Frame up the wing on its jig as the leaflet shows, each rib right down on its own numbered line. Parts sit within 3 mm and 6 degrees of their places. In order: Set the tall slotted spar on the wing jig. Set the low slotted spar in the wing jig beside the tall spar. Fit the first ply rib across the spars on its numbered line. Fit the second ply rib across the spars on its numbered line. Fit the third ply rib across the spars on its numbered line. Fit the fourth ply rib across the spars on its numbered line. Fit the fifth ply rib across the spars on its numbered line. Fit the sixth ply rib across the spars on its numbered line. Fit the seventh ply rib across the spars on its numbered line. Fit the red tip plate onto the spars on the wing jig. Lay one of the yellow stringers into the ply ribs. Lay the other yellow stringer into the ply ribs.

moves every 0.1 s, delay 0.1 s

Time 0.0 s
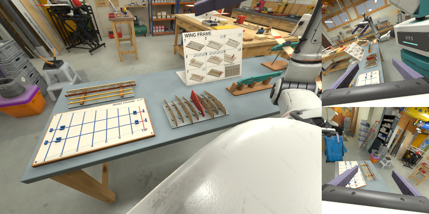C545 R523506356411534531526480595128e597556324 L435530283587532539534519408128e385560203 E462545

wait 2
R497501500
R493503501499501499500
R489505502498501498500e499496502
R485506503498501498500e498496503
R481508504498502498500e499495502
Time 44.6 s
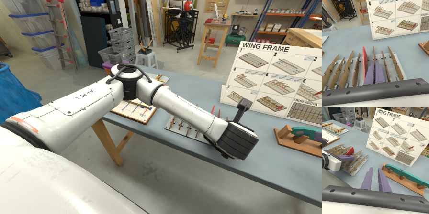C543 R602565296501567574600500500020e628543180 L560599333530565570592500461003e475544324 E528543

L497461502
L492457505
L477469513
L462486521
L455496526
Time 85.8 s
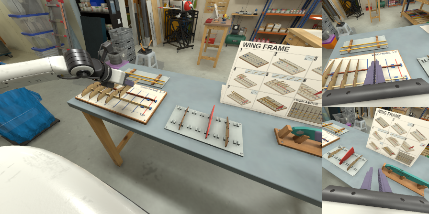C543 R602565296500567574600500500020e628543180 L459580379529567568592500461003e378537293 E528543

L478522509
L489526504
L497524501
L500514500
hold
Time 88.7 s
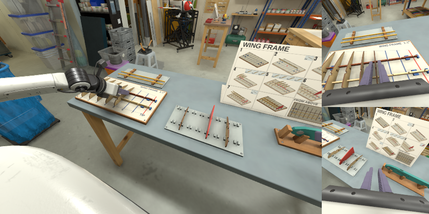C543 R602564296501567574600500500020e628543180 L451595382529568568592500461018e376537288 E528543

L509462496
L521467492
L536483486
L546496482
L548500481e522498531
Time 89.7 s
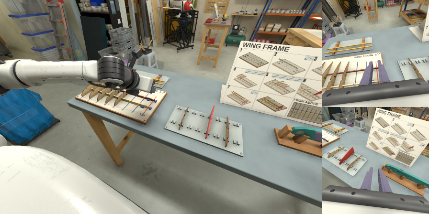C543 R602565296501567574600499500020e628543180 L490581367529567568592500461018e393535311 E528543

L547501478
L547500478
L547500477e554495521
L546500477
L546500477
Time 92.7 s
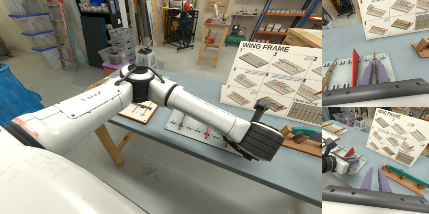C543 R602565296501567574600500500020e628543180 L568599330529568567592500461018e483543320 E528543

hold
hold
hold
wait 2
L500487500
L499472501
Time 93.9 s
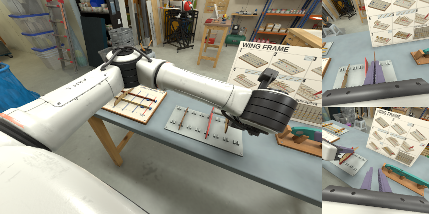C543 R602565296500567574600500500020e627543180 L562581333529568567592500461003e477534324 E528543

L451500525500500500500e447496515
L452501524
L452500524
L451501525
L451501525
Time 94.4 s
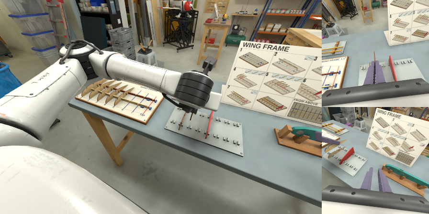C543 R602564296500567574600500500020e628543180 L533580347529568567592499460003e447533330 E528543

L451500524
L452500524e441500487
Re500501502 L452500524e444500482
L451501524e444501476
Re500503501 L451501523e447502471
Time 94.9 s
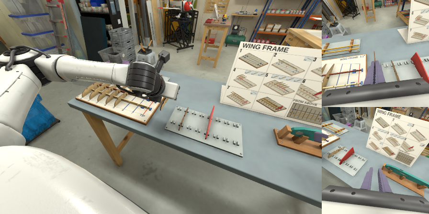C543 R602565296500567574600500500020e628543180 L505580360529568567592500461003e414534324 E528543

L451499523
L450499522
L450500522
L450501522
L453502520
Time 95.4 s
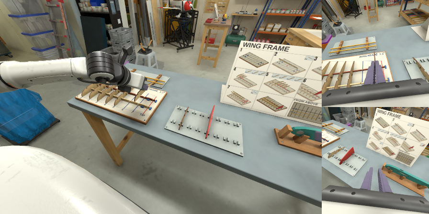C543 R602564296500567574600500500020e628543180 L477580372529568567592500461003e388536305 E528543

L464511515
L477521510
L489526505500499501500
L496524501
L500514499500500500500
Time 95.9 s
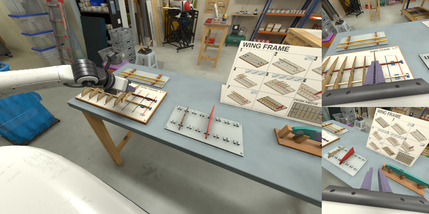C543 R602564296501567574600500500020e628543180 L463589377528568567592500461003e379537294 E528543

hold
L500501499
hold
hold
L500502501
L499504501
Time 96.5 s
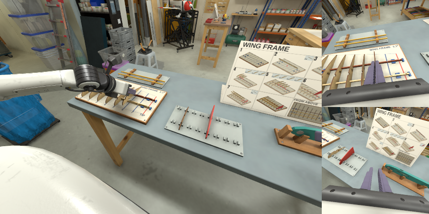C543 R602564296501567574600500500020e628543180 L463591377529568567592500461003e379538294 E528543

L500506500
L500507500
L500507500
L500507500
L500507500
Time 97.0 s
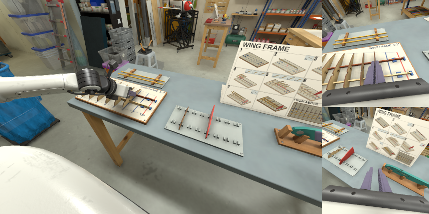C543 R602564296501567574600500500020e628543180 L463595377529568567592500461003e379538294 E528543

L500506500
L500504500
hold
hold
L500501500500500500515
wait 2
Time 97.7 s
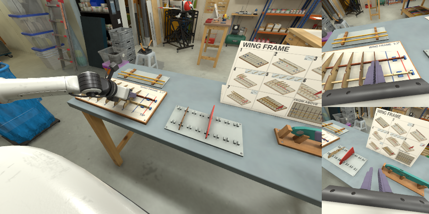C543 R602564296501567574600500500020e628543180 L463597377529568567592500461003e379538294 E528543

hold
hold
hold
L500493500
L501481500
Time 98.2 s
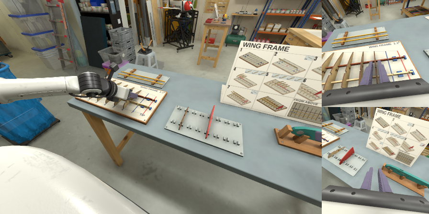C543 R602564296501567574600500500020e628543180 L463597377529568567592500461018e379538294 E528543

L510476496
L526478489
L539484484e520497528
L546493481e528497534
L548497479e534498537
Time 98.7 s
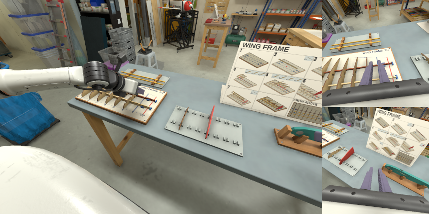C543 R602565296501567574600499500020e628543180 L476587372529568567592500461018e384538300 E528543

L548498478499500500500e539499535
L548497477e543497533
L547497477500500500500e547497531
L547497476e551498528
L546498475e555498523
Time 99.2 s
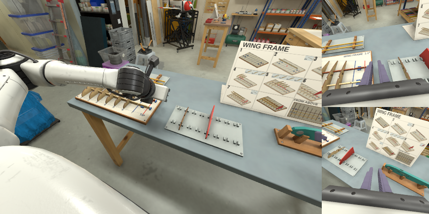C543 R602565296501567574600499500020e628543180 L502585360528568567592500461018e406536320 E528543

L545498475e554499519
L544499475e553500514
L535504479e545500508
L522512487
L511511495
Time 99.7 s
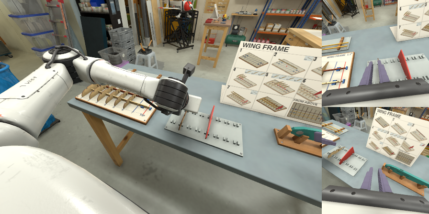C543 R602565296501567574600500500020e628543180 L524586349528569567592500461018e434536330 E528543

L503506499
L500502499
hold
hold
L501511500
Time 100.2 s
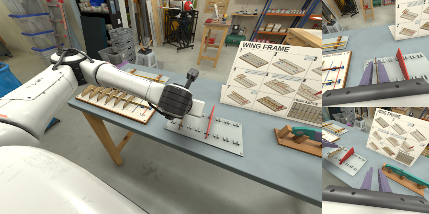C543 R602565296501567574600500500020e628543180 L526589347528569567592500461018e438537330 E528543

L501522501
L500524501
L500521500
L500512500
L500504500
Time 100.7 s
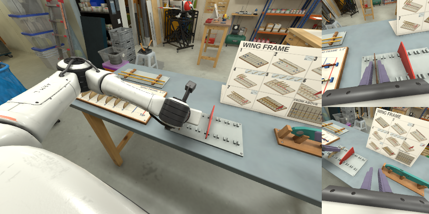C543 R602565296501567574600500500020e628543180 L527598347528569567592500461018e438543330 E528543

hold
L500500500500501500482
hold
hold
hold
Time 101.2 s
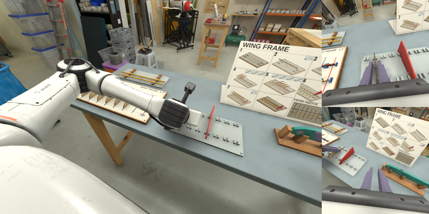C543 R602565296501567574600500500020e628543180 L527599348529568567592500460018e438543330 E528543

hold
hold
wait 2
L499488500
L497476501
L484476508e479483499
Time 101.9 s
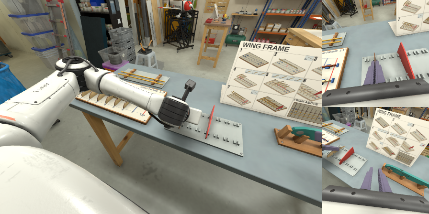C543 R602565296501567574600500500020e628543180 L526595348529568567592500460003e438542330 E528543

L469481516
L459489521
L454495523
L453498523500499500500
L454499523e449497475
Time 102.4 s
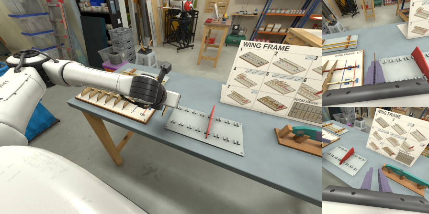C543 R602564296500567574600500500020e628543180 L507588357529568567592500460003e416537325 E528543

L454499523
L454498523
L455499523
L459501521
L471508514
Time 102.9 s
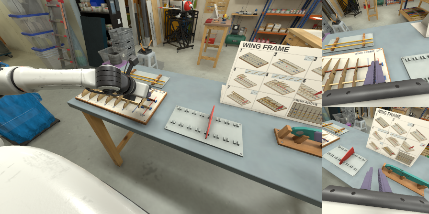C543 R602565296500567574600500500020e628543180 L481588369529569567592500461003e390537308 E528543

L485514508
L494510504
hold
L500500499
hold
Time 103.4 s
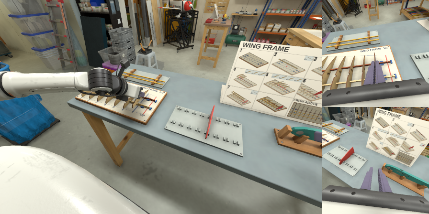C543 R602565296501567574600500500020e628543180 L475592372529569567592500461003e385538302 E528543

hold
L500502500
L500504500
L500506500
L500507500
L500508500
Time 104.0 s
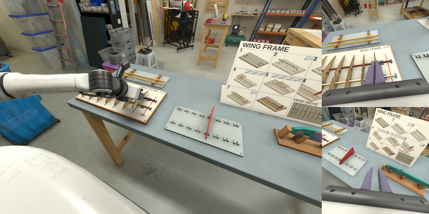C543 R602565296501567574600500500020e628543180 L475593372529569567592500461003e385538302 E528543

L500508500
L500507500
L500506500
hold
L500501500
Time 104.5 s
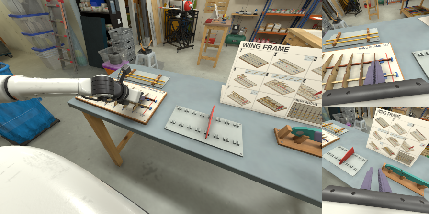C543 R602565296501567574600500500020e628543180 L475597372529568567592500461003e385539302 E528543

hold
hold
L500501500500500500515
hold
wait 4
L500493500
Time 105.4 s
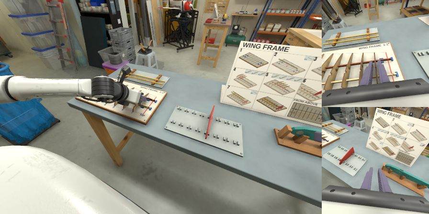C543 R602565296501567574600500500020e628543180 L475598372529568567592500461018e385539302 E528543

L500482500
L503471499
L508462496
Re500500501 L519467491e513491514
L534483484e525491525
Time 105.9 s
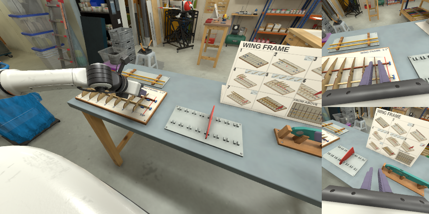C543 R602565296501567574600499500020e628543180 L476586371529568567592500461018e386537303 E528543

L543494479
L546498477
L546499477499499500500
L546500477e551493528
Re500501500 L546500477e553493524
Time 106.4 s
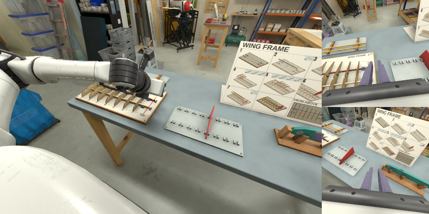C543 R602565296501567574600499500020e628543180 L499580361528569567592500462018e405534319 E528543

L546498478e556495519
L546499477
L546500477
L546499477
L546499477
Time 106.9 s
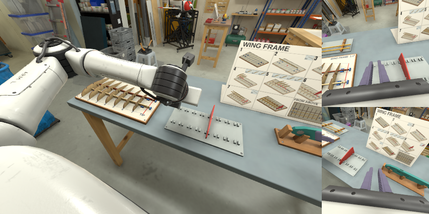C543 R602564296501567574600499500020e628544180 L525580349528569567592500462018e436531330 E528543

L545499478e553497496
L543500479e548496493
L535505483500501500500
L521513489
L509513495
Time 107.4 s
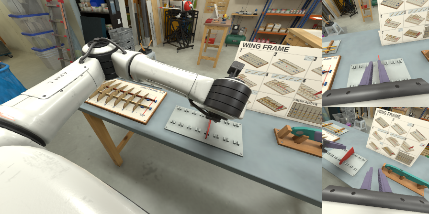C543 R602565296501567574600499500020e628544180 L549581338527569567592500462018e464531328 E528543

L503506499
hold
hold
hold
L500510501
L501519502
